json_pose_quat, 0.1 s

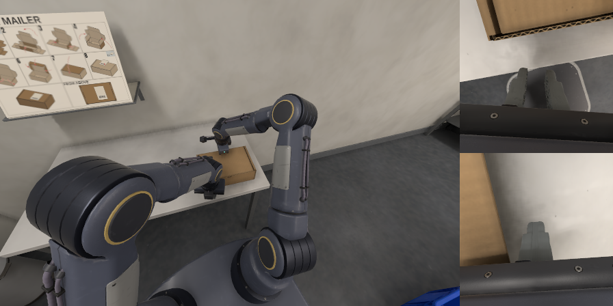R 591 -256 36, 33 -8 -94, 92 -19 34, 0. L 363 -104 48, 14 1 -99, -46 -88 -8, 22. Base. Camera 44 -37 666, 60 -30 -74, -45 -90 0
{"right": {"position": [0.591, -0.256, 0.036], "rotation": [0.136, 0.765, 0.620, 0.106], "gripper": 0.000}, "left": {"position": [0.363, -0.104, 0.048], "rotation": [0.023, -0.969, 0.239, -0.065], "gripper": 0.022}, "base": [0.000, 0.000, 0.000]}

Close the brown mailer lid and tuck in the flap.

{"right": {"position": [0.587, -0.257, 0.066], "rotation": [0.080, 0.787, 0.609, 0.062], "gripper": 0.008}, "left": {"position": [0.366, -0.081, 0.056], "rotation": [0.038, -0.945, 0.310, -0.101]}}
